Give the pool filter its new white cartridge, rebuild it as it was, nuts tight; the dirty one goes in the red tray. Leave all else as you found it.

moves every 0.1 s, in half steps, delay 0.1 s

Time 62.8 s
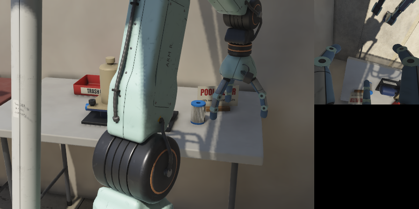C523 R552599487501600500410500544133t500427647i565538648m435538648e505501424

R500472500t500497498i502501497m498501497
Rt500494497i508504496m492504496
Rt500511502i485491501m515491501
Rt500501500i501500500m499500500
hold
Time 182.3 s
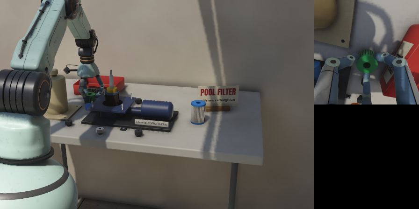C523 R426649642500600500546500589044t500471646i526515646m474515646e421542568

Rt500497500i502501500m498501500
Rt500495500i504502500m496502500
Rt500492500i506504500m494504500
Rt500494500i505503500m495503500
hold
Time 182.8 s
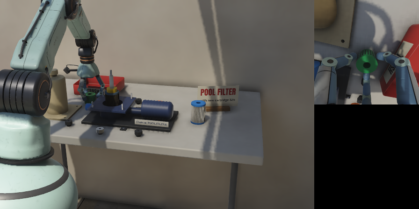C523 R426649642500600500546500589057t500463646i532518646m469518646e421542568

R500498500
R500492500
R500484500
R500472500
R503458497500504500500t500504500i496498500m504498500
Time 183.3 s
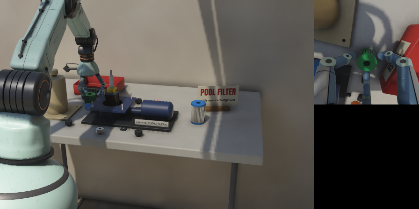C523 R426647642500600500546500589061t500462646i534519646m467519646e421541567

R509440489500512500500
R516426479500520500500t500504500m503498500
R525416466500524500500i498498500m502498500
R533416457500526500500i500500501m500500501
R537418452499528502500t500503499i496497499m504497499
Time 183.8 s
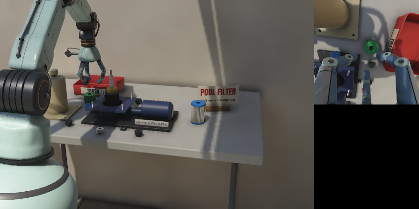C523 R429630637500600501557499582052t500466646i530517646m471517646e422531559

R539422449497528500500t500500501i499500500m500500501
R543426445498526499500
R546432439498526499500t500499501m499501501
R550440434499526502500
R553448430500526500500
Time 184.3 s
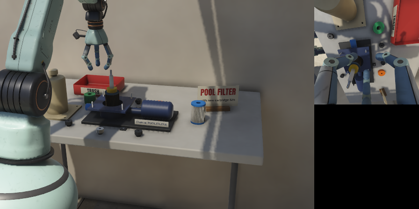C523 R440610622500600501576500565051t500466647i528517646m471517647e425516543

R556456427498528499500
R553468430497528500500
R542502446497526500500
R527538466498524499500
R512574484
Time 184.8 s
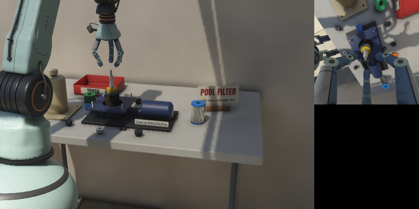C523 R455602603500600500591500542051t500466647i528517646m471517647e427507528

R502592494
R500590500500500500500
R499572502t500506499i497498500m505497499
R500550500
R498532499t500506500i496498501m505497500
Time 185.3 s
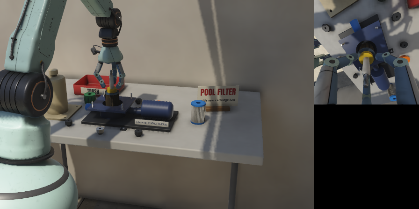C523 R455623602500600500592500538046t500469647i527516646m473516647e430511535

R500514500t500504500i497498500m504497500
Rt500504500i496497500m504498500
Rt500505500i495497500m505497500
Rt500499500m502499500
Rt500503499i496498498m505497498
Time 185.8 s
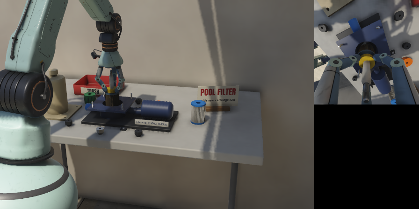C523 R455626602500600500592500539036t500475647i523513647m478513647e431513537

Rt500509496i490494495m511494495
Rt500514494i484491492m517491491
hold
R500498500m516491492
R500490500
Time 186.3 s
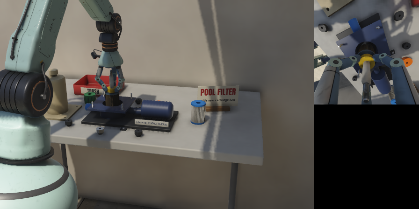C523 R455626602500600500592500539033t500476646i522512646m480512646e431513537

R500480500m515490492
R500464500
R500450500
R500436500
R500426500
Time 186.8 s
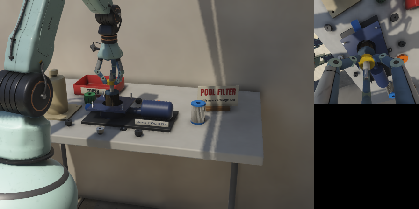C523 R455619602500600500592500539033t500476646i522512646m479512646e430510534

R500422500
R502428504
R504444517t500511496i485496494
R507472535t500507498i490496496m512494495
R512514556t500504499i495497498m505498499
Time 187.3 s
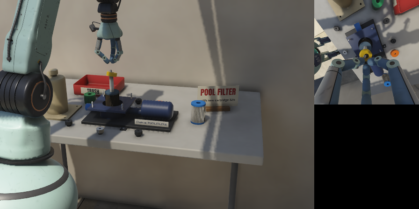C523 R456600603500600501592500538007t500486642i510506641m491504640e427507528

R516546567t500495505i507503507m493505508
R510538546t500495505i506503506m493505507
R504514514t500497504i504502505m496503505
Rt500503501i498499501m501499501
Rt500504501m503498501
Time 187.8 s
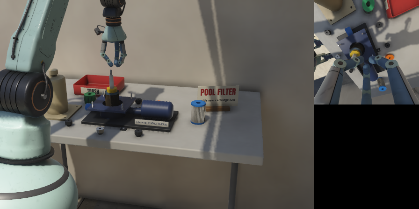C523 R458605615500600500592500539014t500484646i513507646m488507646e431514539

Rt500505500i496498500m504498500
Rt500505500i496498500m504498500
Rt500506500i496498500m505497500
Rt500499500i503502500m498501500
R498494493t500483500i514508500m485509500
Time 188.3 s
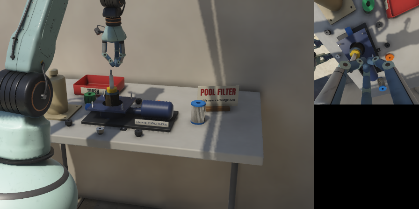C523 R458605615500600500592500538001t500492647i508505647m493504647e431513538

R496488483t500475499i521512500m478513499
R494482471
R492480467i510506500m489506500
R492488464t500497500
R492496464
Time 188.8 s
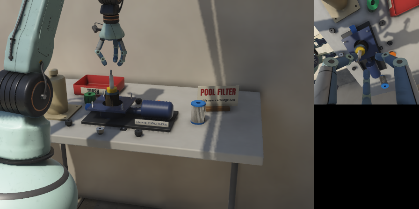C523 R457601608500600501592500538050t500467646i528516647m472516646e429510533

R494508471
R494522476
R496540486
R498556496
R500564500
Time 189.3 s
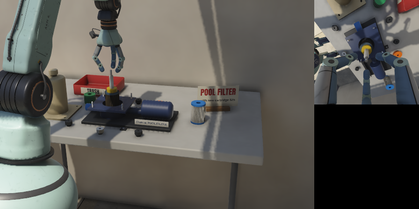C523 R455606602500600500592500538051t500467646i529517647m471516647e428507529

R500560500
R500554500
R500548500t500503500i497498500m503498500
R500542500t500505500i496498500m504498500
R498532499i496498500m504498500
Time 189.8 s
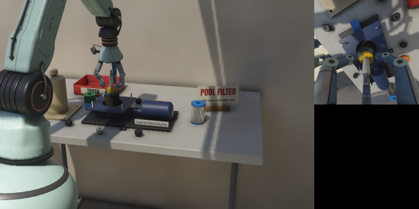C523 R455623602500600500592500539048t500468646i528516647m472516647e430511535

R498518499t500505500i496498500m504498500
R500506500t500505500i496497500m504498500
Rt500505500i496497500m504498500
Rt500502500i496497500m504498500
Ri498499499m502499499
Rt500507497i492495496m508495496
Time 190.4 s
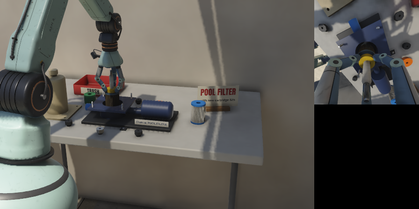C523 R455626602500600500592500539036t500474647i523513647m477513647e431513537

Rt500512495i486492493m514492493
Rt500514494i484491492m516491492
hold
R500494500m515492493
R500484500
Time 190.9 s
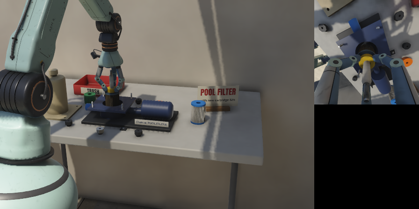C523 R455626602500600500592500539033t500476646i521512646m479512646e431513537

R500470500
R502456501
R502442501
R502430501
R502422501
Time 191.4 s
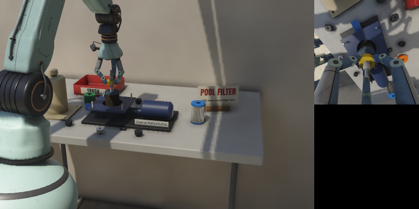C523 R455619602500600500592500539033t500476646i521512646m479511646e429510533

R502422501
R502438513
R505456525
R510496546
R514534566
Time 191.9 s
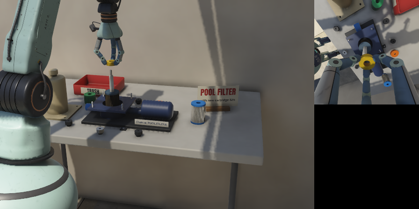C523 R456599605500600501592500538033t500476646i521512646m479512646e428507528

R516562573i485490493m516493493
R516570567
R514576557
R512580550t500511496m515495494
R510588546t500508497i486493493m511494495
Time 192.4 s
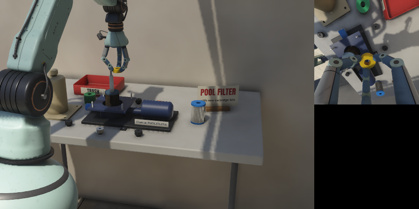C523 R460612620500600500592500539032t500477645i523512647m480510645e433520546

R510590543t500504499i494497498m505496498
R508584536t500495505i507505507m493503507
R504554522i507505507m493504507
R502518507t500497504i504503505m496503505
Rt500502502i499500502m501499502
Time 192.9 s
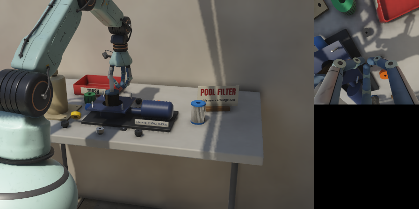C523 R462635632500600500592500538012t500485645i511506645m489507645e437535559

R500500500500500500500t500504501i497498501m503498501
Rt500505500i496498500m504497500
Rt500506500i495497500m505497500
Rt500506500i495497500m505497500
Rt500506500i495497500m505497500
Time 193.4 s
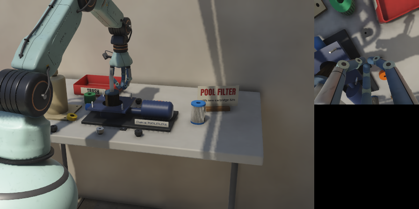C523 R462635632500600500592500538005t500490647i509505647m491505647e437535559

R500494494t500489499i510506499m490506499
R496482486t500476499i520512499m480512499
R494468473t500472499i528516499m472516499
R492454461t500477500
R491444455
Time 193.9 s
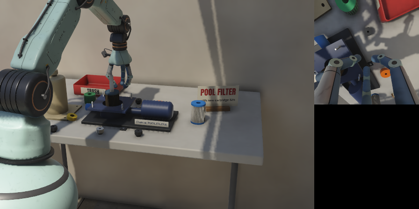C523 R462631629500600500592500539039t500471647i523514647m477514647e436531556

R490442454i505503500
R488442453
R490442451
R490444451
R491444450
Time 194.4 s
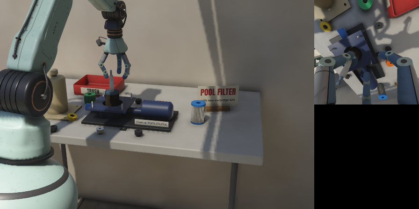C523 R459616616500600500592500539067t500459647i536520647m464521647e432517543

R489450448
R488460447
R490490457
R496538478
R500576494
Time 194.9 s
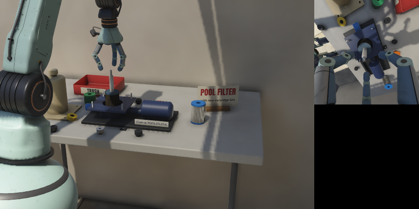C523 R456605603500600501592500538067t500459647i536520647m464521647e428507529

R500588500
R500580500
R498568499
R498552499t500506500i496498500m504498500
R500532500
